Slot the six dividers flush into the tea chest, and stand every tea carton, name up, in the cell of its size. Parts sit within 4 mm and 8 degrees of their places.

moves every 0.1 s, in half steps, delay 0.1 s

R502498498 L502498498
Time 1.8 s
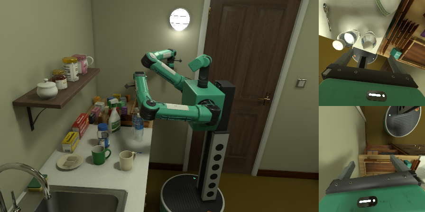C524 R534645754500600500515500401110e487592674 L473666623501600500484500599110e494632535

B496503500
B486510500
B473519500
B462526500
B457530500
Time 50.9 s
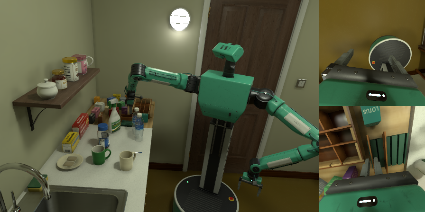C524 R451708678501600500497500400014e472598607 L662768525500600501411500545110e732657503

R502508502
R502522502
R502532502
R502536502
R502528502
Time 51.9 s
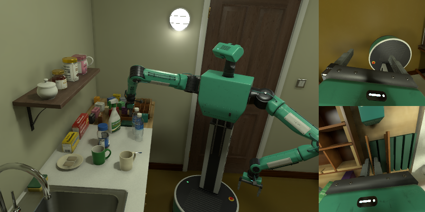C524 R451717678501600500497500400014e470602611 L662768525500600501411500545110e732657503

hold
hold
R502498500
R502492500
R502468500
R502438502
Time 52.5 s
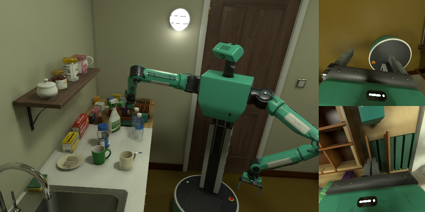C524 R451716678500600500497500400003e471600610 L662768525500600501411500545110e732657503

R504410502
R508398510
R526418541
R545450574500500498500
R556476597
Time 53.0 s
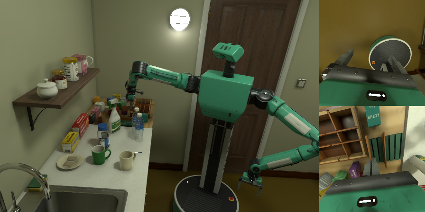C524 R455695683500600500497500400003e473592609 L662768525500600501411500546110e732657503

R559492603
R561502603
R560508597
R550522580
R537536560
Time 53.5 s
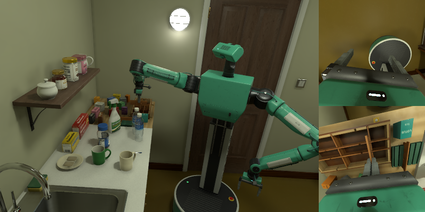C524 R470695708501600499497499400003e468597630 L662768525500600501411500545110e732657503

R520540533
R507534512
R504518500
hold
R502498500
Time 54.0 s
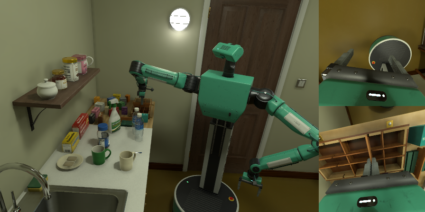C524 R473703714501600500497500400003e467600636 L662768525500600501411500545110e732657503

hold
hold
R502502502
R500508502
R500514500
R502520500
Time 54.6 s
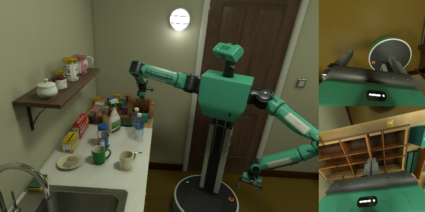C524 R473704714501600500497500400003e467600637 L662768525500600501411500546110e732657503

R502526500
R502532502
R502536502
R504536502
R500530500
